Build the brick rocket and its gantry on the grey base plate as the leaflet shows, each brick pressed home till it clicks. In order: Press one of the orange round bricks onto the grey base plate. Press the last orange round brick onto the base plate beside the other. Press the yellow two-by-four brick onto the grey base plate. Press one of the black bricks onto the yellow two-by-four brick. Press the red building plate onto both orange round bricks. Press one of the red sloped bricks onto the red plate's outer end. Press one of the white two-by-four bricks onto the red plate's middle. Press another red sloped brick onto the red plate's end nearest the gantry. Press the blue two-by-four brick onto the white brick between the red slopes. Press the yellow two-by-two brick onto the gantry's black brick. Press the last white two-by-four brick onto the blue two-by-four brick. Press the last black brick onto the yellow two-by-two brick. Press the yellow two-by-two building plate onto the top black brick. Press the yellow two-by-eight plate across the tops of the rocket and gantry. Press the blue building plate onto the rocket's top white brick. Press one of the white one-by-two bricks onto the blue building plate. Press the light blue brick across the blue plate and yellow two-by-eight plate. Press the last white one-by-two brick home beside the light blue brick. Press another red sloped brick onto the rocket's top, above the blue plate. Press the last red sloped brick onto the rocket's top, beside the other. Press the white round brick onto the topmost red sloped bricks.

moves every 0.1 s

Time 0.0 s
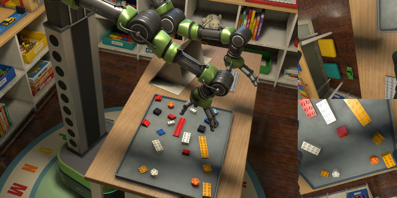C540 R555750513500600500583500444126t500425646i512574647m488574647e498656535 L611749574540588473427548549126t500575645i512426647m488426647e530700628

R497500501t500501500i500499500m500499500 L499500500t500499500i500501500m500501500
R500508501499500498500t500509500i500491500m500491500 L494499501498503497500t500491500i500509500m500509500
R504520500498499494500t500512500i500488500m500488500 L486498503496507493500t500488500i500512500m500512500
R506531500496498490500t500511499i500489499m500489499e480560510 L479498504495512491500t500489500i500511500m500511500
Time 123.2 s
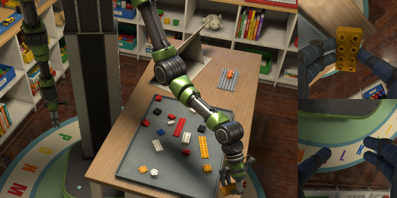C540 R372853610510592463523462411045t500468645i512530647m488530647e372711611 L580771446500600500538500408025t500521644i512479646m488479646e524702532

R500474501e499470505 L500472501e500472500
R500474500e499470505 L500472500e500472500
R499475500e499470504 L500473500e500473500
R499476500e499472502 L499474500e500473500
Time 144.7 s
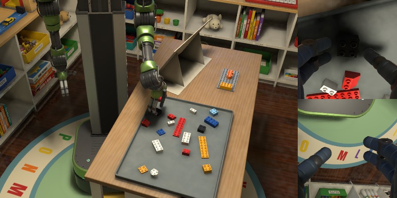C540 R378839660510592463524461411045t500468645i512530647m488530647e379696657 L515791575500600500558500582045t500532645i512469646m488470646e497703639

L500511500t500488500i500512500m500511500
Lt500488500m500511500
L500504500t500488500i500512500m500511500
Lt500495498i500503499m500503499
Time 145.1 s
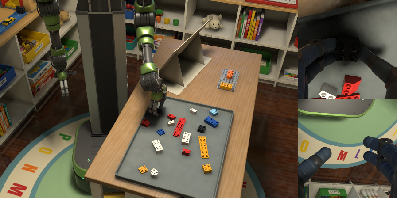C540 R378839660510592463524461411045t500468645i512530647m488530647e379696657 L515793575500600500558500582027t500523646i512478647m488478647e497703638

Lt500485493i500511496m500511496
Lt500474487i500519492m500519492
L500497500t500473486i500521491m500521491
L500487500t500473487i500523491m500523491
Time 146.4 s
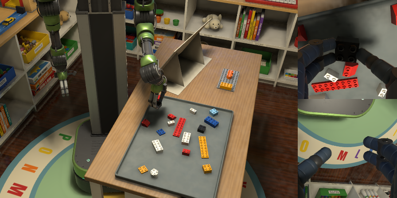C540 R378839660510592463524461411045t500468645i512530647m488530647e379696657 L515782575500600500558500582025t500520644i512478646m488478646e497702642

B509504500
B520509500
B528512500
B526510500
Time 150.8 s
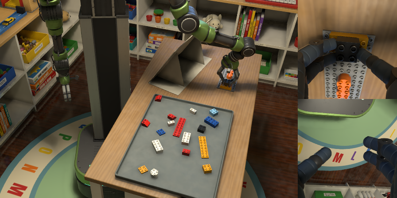C540 R384839649510592463524461411045t500468645i512530647m488530647e384696646 L610786628503600499406503534025t500521644i512478646m488478646e547693619

hold
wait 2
L499501501
L499501502500500501500
L499502502
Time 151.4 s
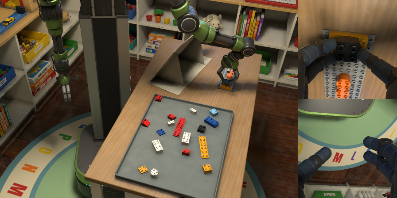C540 R384839649510592463524461411045t500468645i512530647m488530647e384696646 L610786628503600499406503534025t500521644i512478646m488478646e547693619

L500503501
L500504500
L500505500
L500505500
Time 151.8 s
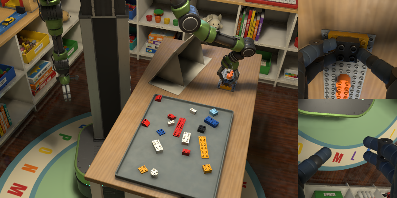C540 R384839649510592463524461411045t500468645i512530647m488530647e384696646 L610787628502600499406503534025t500521644i512478646m488478646e548692619

L499506500
L500508500
L499511500
L499513500
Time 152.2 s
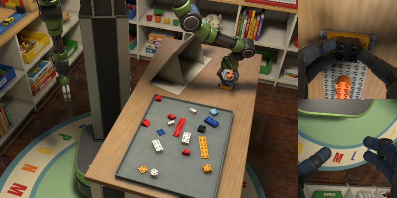C540 R383839649510592463524461411045t500468645i512530647m488530647e384696646 L610789628502600498406503534025t500521644i512479646m488479646e550691619

L499514499
hold
Lt500472487i500522492m500521492
L499512500
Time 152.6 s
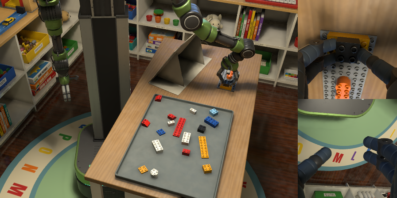C540 R383839649510592463524461411045t500468645i512530647m488530647e384696646 L610789628503600499406503534025t500521644i512479646m488479645e551691619

hold
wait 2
L500506500
L500501500t500479492i500517495m500517495
L500501500t500493498i500506499m500506499
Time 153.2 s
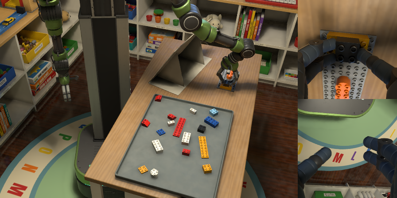C540 R383839649510592463524461411045t500468645i512530647m488530647e384696646 L610789628503600498406503534025t500521644i512478646m488478646e550691619

L500501500t500501500i500499500m500499500
Lt500502500i500498500m500498500
Lt500502500i500497500m500497500
Lt500502500i500497500m500497500
Lt500502500
Lt500502500i500498500
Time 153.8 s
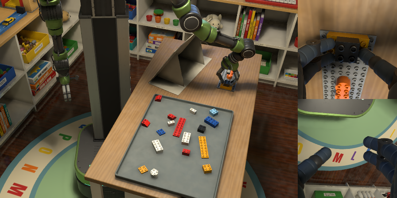C540 R384839649510592463524461411045t500468645i512530647m488530647e384696647 L610789628502600499406503534034t500525644i512474646m488474646e550691619

Lt500503500i500498500m500498500
Lt500503501i500498500
L499499499t500506501i500495500m500495501
L498490498t500506501i500495500m500495501
L497481497
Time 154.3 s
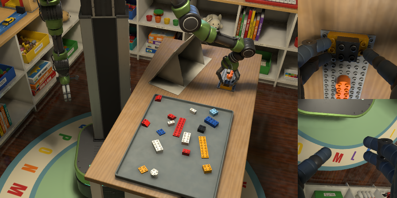C540 R384839649510592463524461411045t500468645i512530647m488530647e384696646 L610787628502600499406503534046t500532645i512469646m488469647e549692619

L497482497
L498488498
Lm500499500
hold
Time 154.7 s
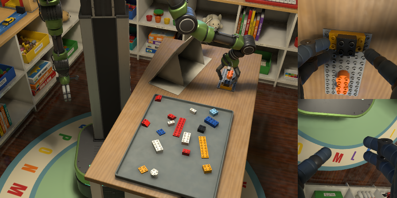C540 R383839649510592463524461411045t500468645i512530647m488530647e384696646 L609783628502600499406503534048t500533645i512468646m488468647e545694619

hold
hold
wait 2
L498500500
hold
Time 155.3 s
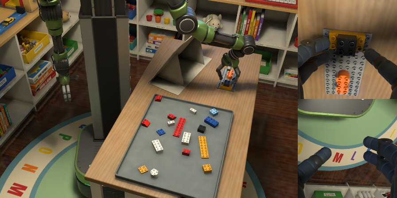C540 R384839649510592463524461411045t500468645i512530647m488530647e384696646 L609783628502600499406503534048t500533645i512468646m488468647e545694619

hold
hold
Lt500501500
Lt500507502i500494502m500494502
Lt500520503i500481503m500480503
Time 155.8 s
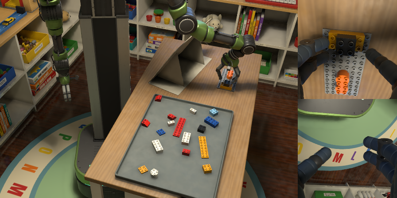C540 R384839649510592463524461411045t500468645i512530647m488530647e384696646 L609783628502600499406503534056t500537647i512464648m488464648e545694619

Lt500529503i500467502m500469502
Lt500533499i500467499m500470499
Lt500522497i500478497m500477496
Lt500512497i500489497
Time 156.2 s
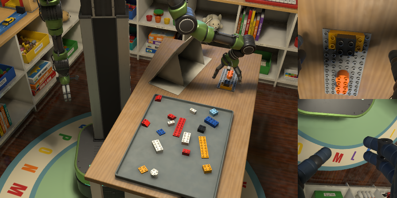C540 R384839649510592463524461411045t500468645i512530647m488530647e384696646 L609783628502600499406503534125t500572647i512430648m488430648e545694619

Lt500505498
hold
L498500498t500497500i500503500m500504500
L490498489500501498500t500488500i500512500m500512500
L480496477499501496500m500512500
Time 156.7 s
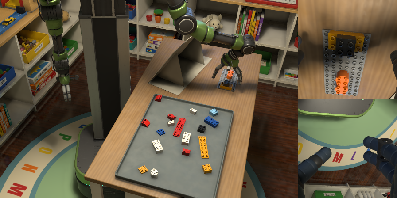C540 R384839649510592463524461411045t500468645i512530647m488530647e384696646 L608783627503600499406503534120t500570646i512432647m488433647e543695618

L467496461499502492500t500490499i500510499m500511499
L457497449498502489500t500490499i500510499m500511499
L450499441497502489500t500489500i500511500m500512500
L447500437497500490500t500488500i500512500m500512500
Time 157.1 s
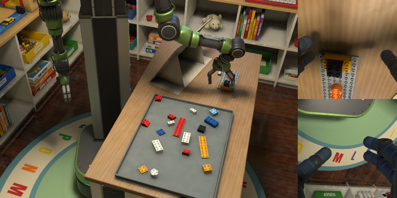C540 R383839649510592463524461411045t500468645i512530647m488530647e384696646 L596782613512599497408513536092t500556645i512446646m488448646e523702615

L446500436497499493500t500489500i500505500m500506500
L446501435497498497500t500496500i500505500m500505500
L446501435496498499500i500501500m500502500
L447502435497497501500t500494500i500507500m500507500
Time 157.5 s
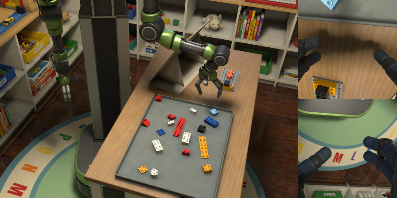C540 R383839649510592463524461411045t500468645i512530647m488530647e384696646 L579781592518598494408519534076t500547646i512453647m488455646e505704616

L447503435498497503500t500498500i500503500m500501500
L447504435499498506500t500494500i500505500m500504500
L447505435500499508500t500501500i500499500m500498500
L447505435501500510500i500499500
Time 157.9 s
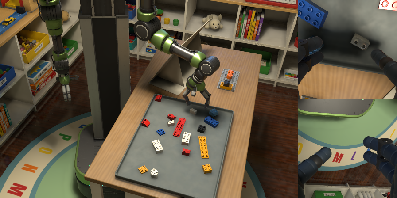C540 R383839649510592463524461411045t500468645i512530647m488530647e384696646 L561782572515599494406516532068t500543646i512457647m488458646e502704618

L451505438502501510500
L455505444503502510500
L465508455503502508500
L474511467502502506500
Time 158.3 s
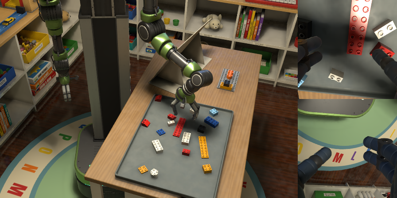C540 R383839649510592463524461411045t500468645i512530647m488530647e384696646 L546783554505600498406505533071t500545646i512456647m488456646e507703613

L484510480
L492507489500500502500
hold
hold
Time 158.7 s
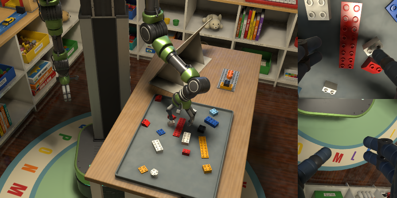C540 R383839649510592463524461411045t500468645i512530647m488530647e384696646 L541786550502600499406502534071t500545646i512456647m488456646e509703610

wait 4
L501501500
hold
hold
hold
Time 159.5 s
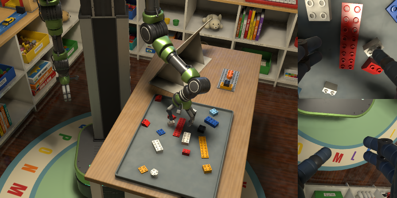C540 R383839649510592463524461411045t500468645i512530647m488530647e384696646 L542786549502600499406502534071t500545646i512456647m488456646e509703610

L503498500499500498500
L506496499498500495500
L511496498497500490500
L514499497496499486500
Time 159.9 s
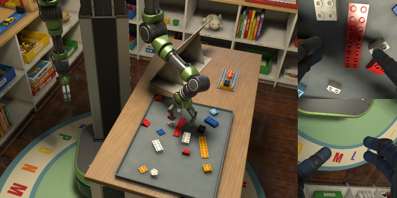C540 R383839649510592463524461411045t500468645i512530647m488530647e384696646 L544785549509600497406509534071t500545646i512456647m488456646e508703611

L516503496495499484500
L517507496495499483500
L515510496496499486500
L512512497496499489500
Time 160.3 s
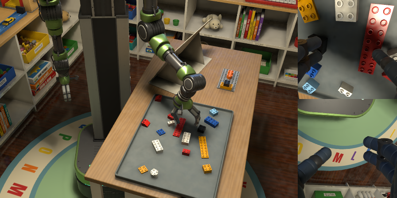C540 R383839649510592463524461411045t500468645i512530647m488530647e384696646 L550787547525596492409527532072t500545646i512456647m488456646e506704614

L508513498
L504512499499500496500
L501510500
L500507500
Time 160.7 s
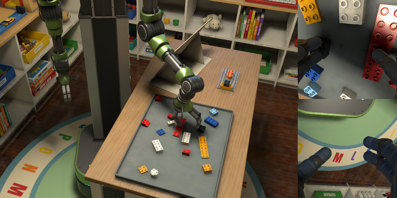C540 R383839649510592463524461411045t500468645i512530647m488530647e384696646 L551790547530595490410531531071t500545646i512456647m488456646e505704614

L501504501
L502503502
L504503504
L505503506
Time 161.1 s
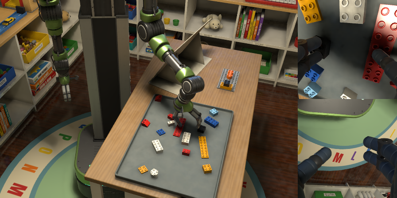C540 R383839649510592463524461411045t500468645i512530647m488530647e384696646 L552790547529595490410531531071t500545646i512456647m488456646e506704614

L507503508
L508503510t500501500
L510503511
L511503512
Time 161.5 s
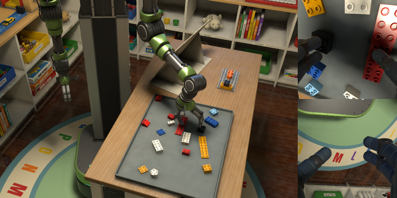C540 R383839649510592463524461411045t500468645i512530647m488530647e384696646 L554790550529595490410531531072t500545645i512456647m488456646e505704614

L511503512
L511503512
L511503512
L511503511
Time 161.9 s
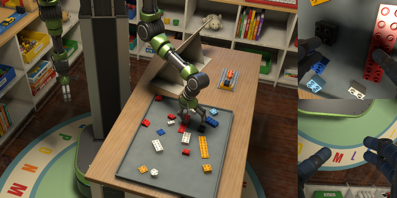C540 R383839649510592463524461411045t500468645i512530647m488530647e384696646 L558790553529595490410531531072t500545645i512456647m488456646e505704615

L510503510
L509503509t500501500
L507503507
L505502505500500499500
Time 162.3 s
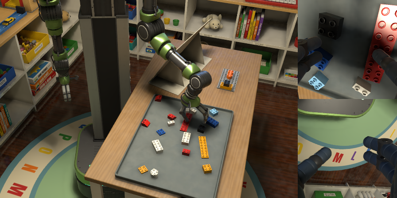C540 R383839649510592463524461411045t500468645i512530647m488530647e384696646 L561790556529595490410531531072t500545645i512456647m488456646e505704615

L503499503
L501495502t500497495i500504494m500504494
L499494502500500501500t500488484i500512484m500512484
L496494502501500503500t500488485i500511485m500512485
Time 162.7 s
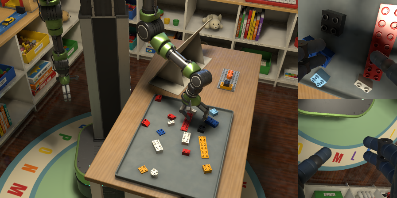C540 R383839649510592463524461411045t500468645i512530647m488530647e384696646 L561788556529595490410531531054t500537636i512466636m488466636e505704616

L492497503502500507500t500490491i500507493m500507493
L489500503503500510500t500495498
L487502504504500512500t500498499i500502499m500501499
L485503504504500514500t500495497i500504497m500504497
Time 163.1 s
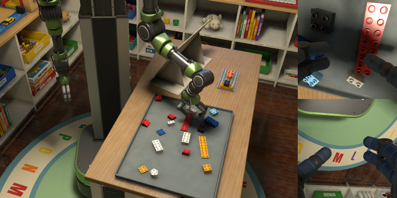C540 R383839649510592463524461411045t500468645i512530647m488530647e384696646 L557788558519598494407520532043t500530630i512470632m488470631e506704614

L485504505504500514500t500488493i500509495m500509495
L486504504504500513500t500499499i500501499m500501499
L488503504504500511500t500504502i500498501m500498501
L491502503503500508500m500496502
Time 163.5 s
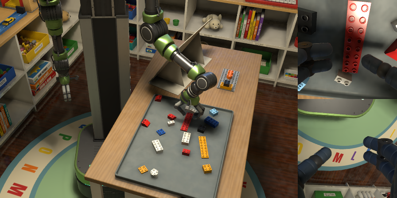C540 R383839649510592463524461411045t500468645i512530647m488530647e384696646 L553789559505600498406506532038t500528628i512473630m488473630e509703612

L494502502502500505500
hold
hold
hold
L499506500
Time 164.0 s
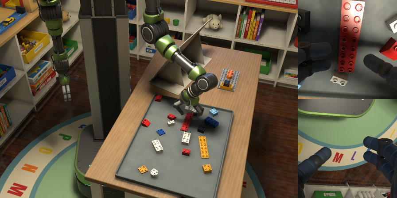C540 R383839649510592463524461411045t500468645i512530647m488530647e384696646 L551789560502600500405502532041t500529629i512472630m488472630e510703611

L499511500
L499517499
L499520499
L499520500
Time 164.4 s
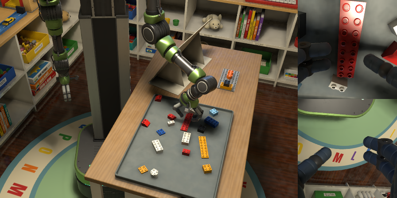C540 R383839649510592463524461411045t500468645i512530647m488530647e384696646 L551793559502600500405502532041t500529629i512472630m488472630e511703609

L499518500t500496500i500504500m500504500
L500514500t500495500i500505500m500505500
L500511500t500495500i500505500m500505500
Lt500495500i500505500m500505500
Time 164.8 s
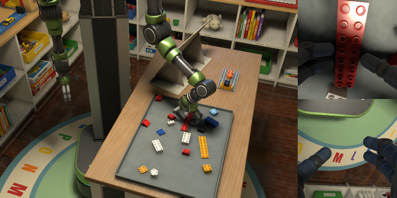C540 R383839649510592463524461411045t500468645i512530647m488530647e384696646 L551798559502600500405502532032t500525629i512476630m488476630e513703608

L500505500t500495500i500505500m500505500
Lt500495500i500505500m500505500
Lt500499500i500501500m500501500
Lt500498499i500501499m500501499
Lt500497498i500502499m500502499
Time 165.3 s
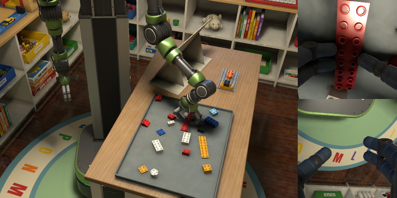C540 R383839649510592463524461411045t500468645i512530647m488530647e384696646 L551799559502600500405502532025t500521629i512479630m488479630e513703607

L499502500t500496498i500503499m500503499
L499501500
hold
L499500500
hold
L499500501
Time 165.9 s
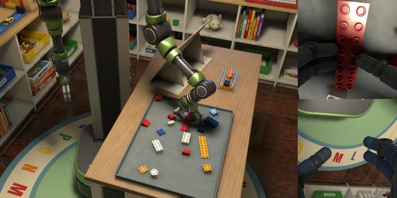C540 R383839649510592463524461411045t500468645i512530647m488530647e384696646 L551798559502600500405502532022t500519628i512480630m488480630e513703608

L500500501
Lt500497499i500503499m500503499
L500500500i500504499m500503499
Lt500496499m500504499
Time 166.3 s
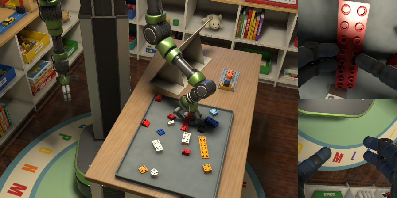C540 R383839649510592463524461411045t500468645i512530647m488530647e384696646 L551798559502600500405502532021t500519628i512481630m488481630e513703608

L500499500
L500497500
L500489500t500495498i500504499
L501481501
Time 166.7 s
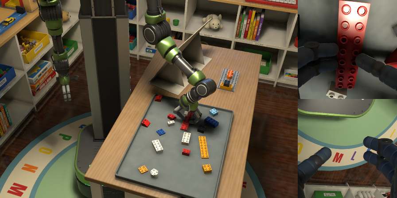C540 R383839649510592463524461411045t500468645i512530647m488530647e384696646 L551796559502600500405502532021t500519629i512481631m488481630e512703608

L506477506
L513477513499500499500
L525482526499501498500
L536487538499501496500
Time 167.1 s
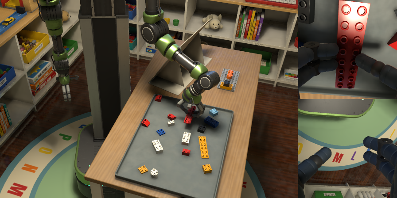C540 R383839649510592463524461411045t500468645i512530647m488530647e384696646 L556789564503600498406504533021t500519629i512481631m488481631e510703611

L547490547499501494500
L553491554498501492500
L556491557499502492500
L557492559500503494500
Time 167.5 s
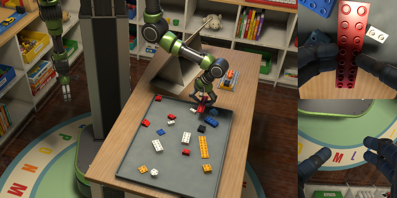C540 R383839649510592463524461411045t500468645i512530647m488530647e384696646 L574785580510599495407511534021t500519629i512481631m488481631e510703613

L558492560501503496500
L559492560
L557492558502502499500
L555492555
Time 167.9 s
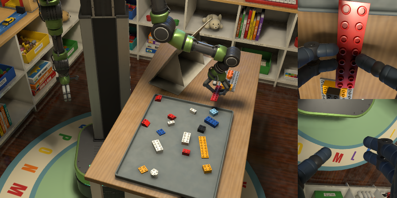C540 R383839649510592463524461411045t500468645i512530647m488530647e384696646 L593783599512599495408513536021t500519629i512481631m488481631e520702613

L547493548502502499500
L538494539
L524497525501501498500
hold
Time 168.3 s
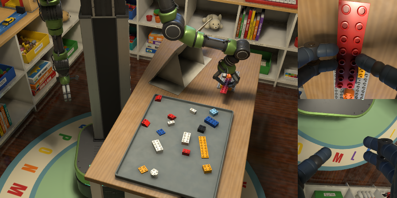C540 R384839649510592463524461411045t500468645i512530647m488530647e384696646 L605781610513599496408514538021t500519629i512481631m488481631e531699614

hold
L501500501
hold
hold
